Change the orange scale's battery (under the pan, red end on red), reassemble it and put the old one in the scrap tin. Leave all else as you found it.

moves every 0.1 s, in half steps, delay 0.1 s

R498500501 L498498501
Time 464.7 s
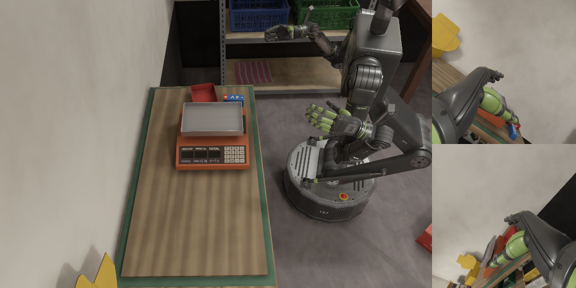C549 R563706589458484411409500543096t515488623i521606624m504606625r487607622l472604602e658768634 L581692454435494576569538562096t515512623i521394624m504394625r487393622l472396602e625771469

hold
Li501500500r500511501l500502501
Li502500500m501500500r500542494l502524507
Lm502500500r502564467l506554496
Li502500500r503552448l507562468
Lr502525456l504539454
Ll502512462
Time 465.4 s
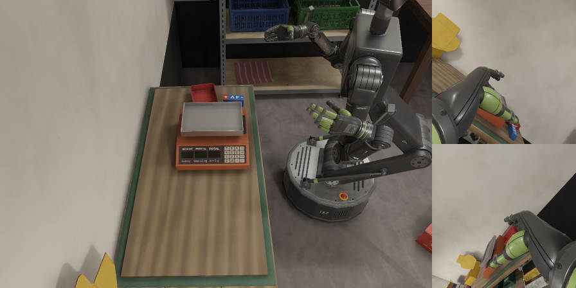C549 R563706589458484411409500542096t515488623i521606624m504606625r487607622l472604602e658768633 L581692454435494576569538562096t515512623i523395624m506394625r489456592l477449599e625771469

hold
Lr500500495l501500494
Lr500500498l500500498
Ri501500500r500489501l500498501 Lr500500498
Ri502500500m501500500r500458494l502476507 Lr500500498
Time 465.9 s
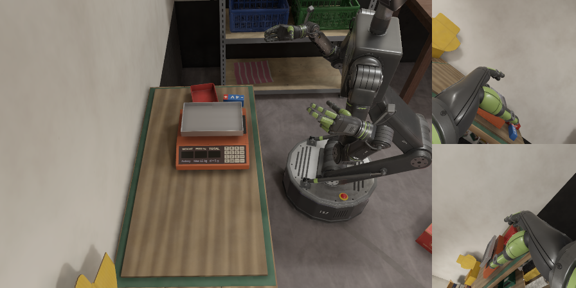C549 R563706589458484411409500542096t515488623i521606624m504606625r487607622l472604602e658768633 L581692454435494576569538562096t515512623i524395624m506394625r490461568l479461560e625771469

Rm502500500r502436467l506446496
Rm502500500r503448447l507438468
Ri501500500r502475456l504461454 Lr500499499
Rl502488462
hold
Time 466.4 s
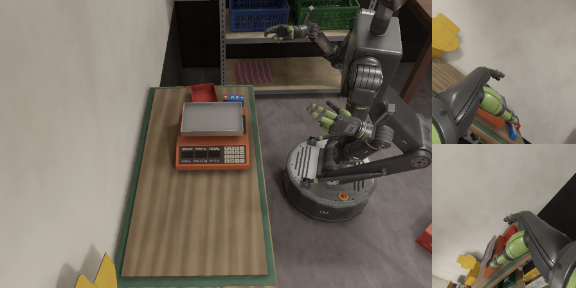C549 R563706589458484411409500542096t515488623i523606624m506606625r490539575l478538577e658768633 L581692454435494576569538562096t515512623i524395624m506394625r490460566l478461560e625771469

Rr500501495l501500494
R499494503r500500498l500500498 L499494503
R499482503r500500498e500482500 L499480503e500482500
R498464501r500500498e500464500 L499464503e500464500
R498450501r500500498e496454500 L496452502e501454497
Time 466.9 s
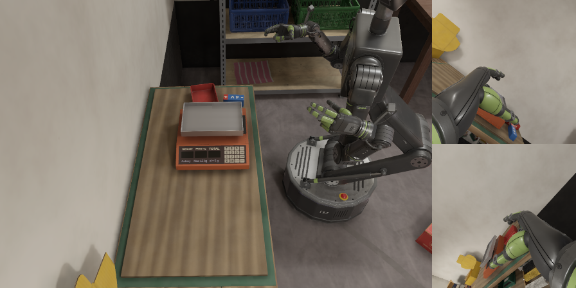C549 R563704590458484411409500542096t515488623i524605624m506606625r490539568l479539560e657767634 L581690454435494576569538562096t515512623i524395624m506394625r490460566l478461560e625770469

R498450501e494456501 L496450502e501454493
R499452503r500501499e496458500 L498452501e501456493
R499458503e500460500 L499458503e500458500
R499462503e504460498 L499462503e500460504
R498474501e513460499 L499470503e499464514
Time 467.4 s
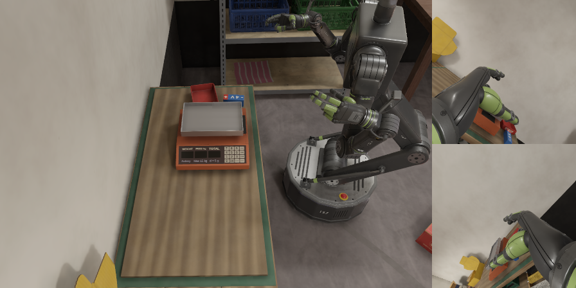C549 R563691590458484411409500542096t515488623i524605624m506606625r490540566l478539560e656755634 L580678454435494576569538562096t515512623i524395624m506394625r490460566l478461560e625758468

R498488501e511476499 Le500480512
hold
hold
hold
hold
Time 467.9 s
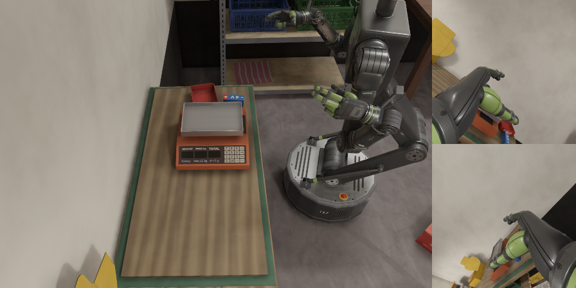C549 R563688589458484411409500542096t515488623i524605624m506606625r490540566l478539560e658750633 L581674454435494576569538562096t515512623i524395624m506394625r490460566l478461560e625754470

hold
B502506503
B506515509
B510526515
B514536519
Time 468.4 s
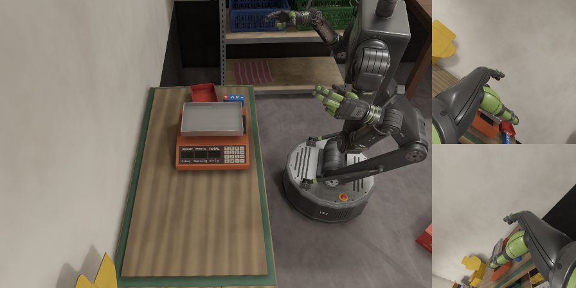C549 R561688587459483410409500541096t515488623i524605624m506606625r490540566l478539560e655750631 L581674452434494575568538562096t515512623i524395624m506394625r490460566l478461560e624754467

B517544524
B520551528
B522557531
B523561533
B523563535
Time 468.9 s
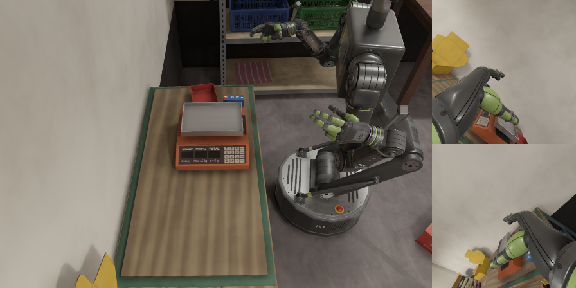C549 R542688557468484407406500533096t515488623i524605624m506606625r490540566l478539560e632750610 L574674424428494569562538569096t515512623i524395624m506394625r490460566l478461560e616754443

B523564536
B523563535
B522559533
B521555530
B519549527
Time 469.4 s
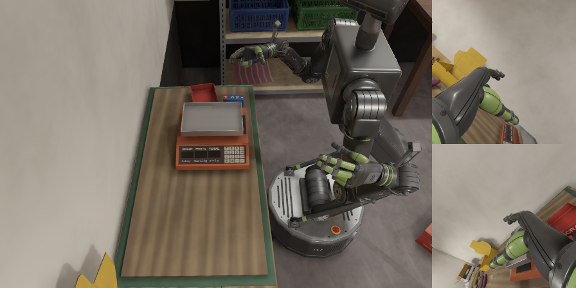C549 R520688512480484403402500520096t515488623i524605624m506606625r490540566l478539560e603750577 L569675384419494559553537576096t515512623i524395624m506394625r490460566l478461560e609754410

B516541523
B512532518
B509523513
B505513507
hold
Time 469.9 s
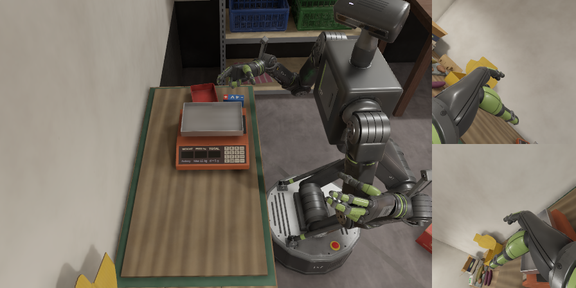C549 R510688483488484402401500513096t515488623i524605624m506606625r490540566l478539560e588750555 L569675360415494552547538580096t515512623i524395624m506394625r490460566l478461560e607754389

hold
hold
hold
hold
hold
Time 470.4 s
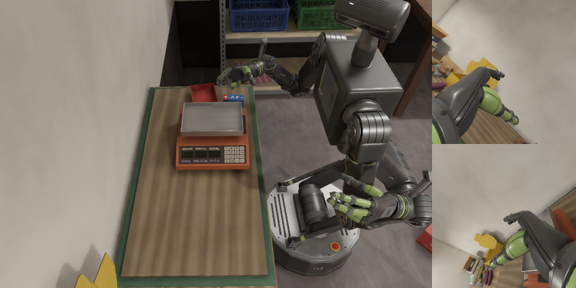C549 R510688483488484402401500512096t515488623i524605624m506606625r490540566l478539560e587750554 L570674360415494552546538580096t515512623i524395624m506394625r490460566l478461560e607754388

hold
hold
R488492516484486493500t500504501i500494501m500495500 L484502516489510501500t500496501i500506501m500505500
R475482530465472483500t500512501i500485501m500488500 L467508527480520504500t500488501i500515501m500512500
R463476541453464476500t500511501i500486501m500488500e477478533 L456510536472528506500t500489501i500514501m500512500
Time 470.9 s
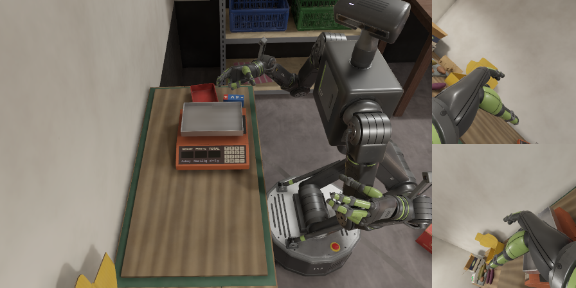C549 R510687483492480402400503508096t515488623i524604625m506605625r490540566l478539560e587749556 L569675360416495554548540578096t515512623i524396625m506395625r490460566l478461560e606754388

R460472543447462470500t500513500i500489500m500488500e476496497 L451512540468530504500t500487500i500511500m500512500
R463470541443464467500t500512500i500489500m500488500 L449512544465532503500t500488500i500511500m500512500
R468470538444464465500t500513500i500489500m500488500 L447512545463534504500t500487500i500511500m500512500
R471472534445466462500t500513500i500489500m500488500 L445512546462534505500t500487500i500511500m500512500
R469476531445468457500t500512500i500488500m500488500 L445514549462534505500t500488500i500512500m500512500
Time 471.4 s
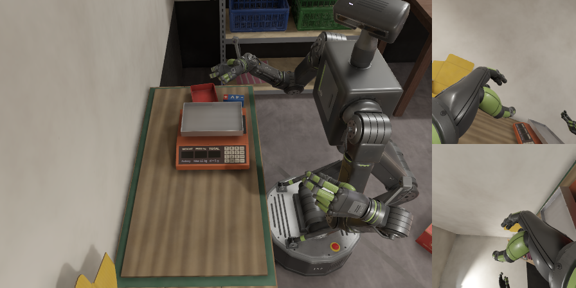C549 R502678494510436424408523469061t515508624i524583626m506585625r490540566l478539560e580748555 L556679372435511575564562546061t515492624i524417626m506415625r490460566l478461560e597753387

R472480527447470454500t500510500i500488500m500488500 L446514550462532502500t500490500i500512500m500512500
R472482524449472453500t500509500i500494500m500488500 L444514551462532501500t500491500i500506500m500512500e461484476
R474484519450474450500t500509500i500494500m500495500 L443516554460532502500t500491500i500506500m500505500
R474488514451478447500t500503500m500495500 L444516556462530502500t500497500m500505500
R477494508454480445500t500503500 L444516556464528501500t500497500
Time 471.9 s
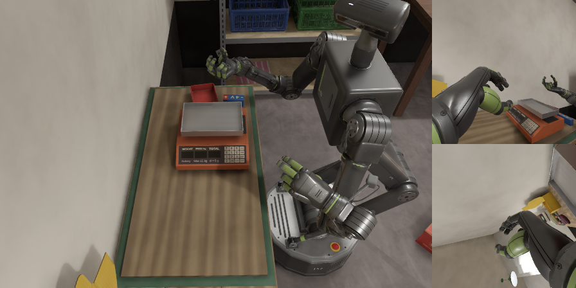C549 R493672503491407464434532432030t515524624i524569626m506568625r490540566l478539560e577750550 L542684386460539583569572500030t515476624i524431626m506432625r490460566l478461560e587749381

R478498505457480442500t500504499i500496499m500496499 L443518559464526501500t500496499i500504499m500504499e489476463
R478502498460482440500t501516496i499492498m500492497r500500498l501500498 L444520560467524502500t501485496i499508498m500508497r500500498l501500498e491478464
R483506494461486437500t500501500i500501500m501500500r500500501l501500500 L448524558470522503500t500499500i500500499m501500500r500500501l501500500e477480479
R484516491462490434500i500503501m500502501r500500501 L449524560471518505500i500497501r500500501e465482494
R484524491465492432500r500500501l500500501 L449524560473516506500r500500501l500500501e462484502
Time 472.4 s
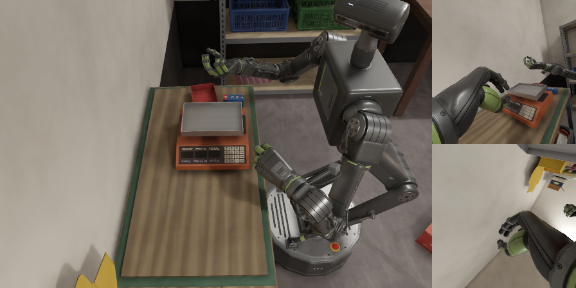C549 R485672503445416495465528411011t516535622i523561625m506562624r490540565l479539559e574737570 L527691402479564574563567460012t516465622i523439624m506439624r490460565l479461559e581743373

R486532487470494430500i500501500 L451524561474516507500e460488506
R489536483472498429500 L451526561475516509500
R495538482474500428500 L452524563476516511500
R498538480476498427500 L455524564476516511500
R502540483478500427500 L456522565474518512500
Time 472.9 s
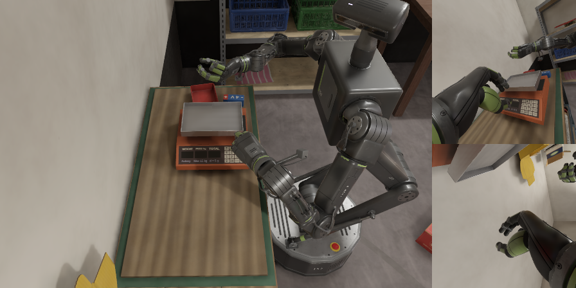C549 R480682500407466511483517403023t515528624i523565625m506565625r490540566l479539560e562713583 L514699418486579559550558435023t515472624i524434626m507435625r490460566l479461560e570739375

R505540484480500426500 L454522566473520513500
R507540487480500426500 L454520566472520515500
R509540491480500426500 L454520566472520515500e443474534
R512540493480498426500 L455518568472522515500
R511538496482496426500 L457518567470522516500
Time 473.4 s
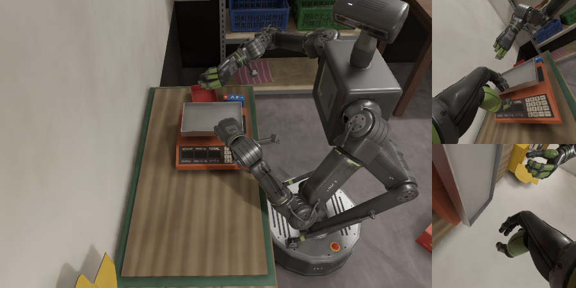C549 R480696496406534511491506401023t515528624i523565625m506565625r490540566l479539560e551702581 L502707435485591540529542414023t515472624i524434626m507435625r490460566l479461560e556732380

R512538498482496426500 L460518563472520515500
R514540497483494427500 L464518559474518514500
R513538499486492433500 L468514550477516513500
R512532500487492439500 L473512542479514512500
R512526500488492449500 L479510537482512510500
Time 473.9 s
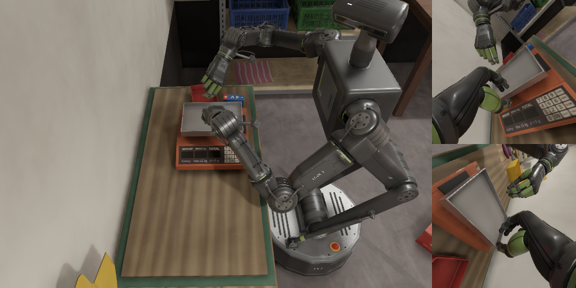C549 R484709496447585498496495400023t515528624i523565625m506565625r490540566l479539560e546698578 L491712450479596519507521402023t515472624i524434626m507435625r490460566l479461560e543723389

R509522500490492462500 L482508530487510509500
R506512499496496480500 L491504516492506507500
R504502500499498494500
R504498498
R504498498500500500500
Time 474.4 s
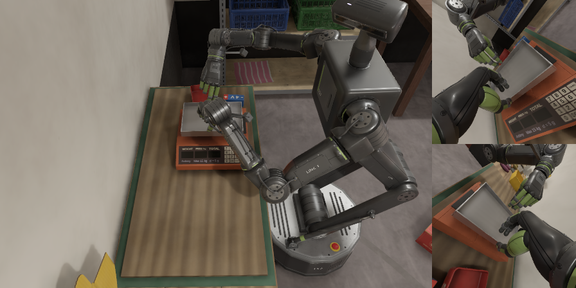C549 R487715496474596490499489401023t515528624i523565625m506565625r490540566l479539560e544700575 L486715457474596510499510400023t515472624i524434626m507435625r490460566l479461560e539719394

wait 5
R504496498 L504496498
hold
L504496498
hold
hold
R506510499 L510510501
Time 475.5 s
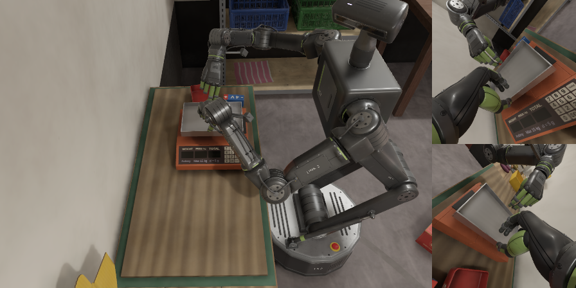C549 R487714495474596490499489401023t515528624i523565625m506565625r490540566l479539560e544700575 L487714456474596510499510401023t515472624i524434626m507435625r490460566l479461560e539720394

R509522500502498499500 L515524503500498500500
R509530500 L513534502
R504530500 L507534501
R502526499 L504530498
R502518499 L504522498
